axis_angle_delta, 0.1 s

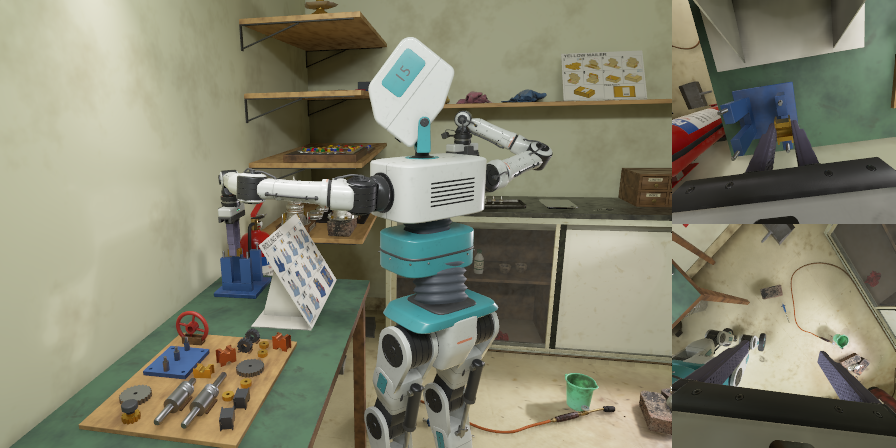R 301 -400 339, 0 0 -100, 0 -100 0, 128. L 537 456 164, -1 0 -100, -75 66 1, 27. Base. Camera -1046 962 659, 84 -49 -24, -51 -86 -2

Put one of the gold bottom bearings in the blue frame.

right position: 0.0 0.0 0.0
left position: -0.1 -0.1 -1.0; rotation: 0.17 -0.91 0.39 0.2; gripper: 0.0
base: 0.0 0.0 0.0
